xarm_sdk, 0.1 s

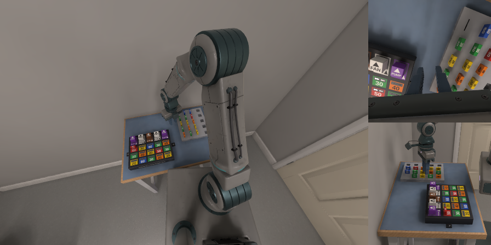R 451 195 95, 0 0 -100, 56 -83 0, 23. Camera -4 147 710, 59 -3 -81, -5 -100 0
arm.set_servo_cartesian([451.4, 195.3, 95.0, -180.0, -0.2, 34.4])
arm.set_gripper_position(175)

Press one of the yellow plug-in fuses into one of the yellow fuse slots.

arm.set_servo_cartesian([476.5, 154.4, 78.9, -180.0, -0.2, 18.7])
